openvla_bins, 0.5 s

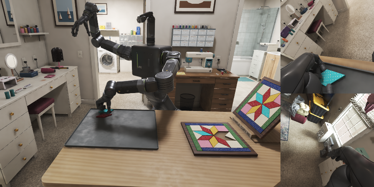R -437 -444 1295, -1 94 35, -67 25 -69, 96, tips 15 -12 123, 21 106 124, 4 106 125, -13 107 122, -28 104 102. L -226 122 1126, -1 94 35, 67 26 -69, 21, tips 16 -21 107, 17 -71 107, 6 -44 71, -9 -40 63, -21 -40 57. Base. Camera 514, 1 -94 -35

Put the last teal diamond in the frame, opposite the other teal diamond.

128 128 128 128 128 128 255 128 128 128 128 128 128 128 128 128 128 128 128 128 128 128 139 105 110 128 115 124 16 128 128 128 128 128 128 128 128 124 128 128 125 128 128 126 128 128 128
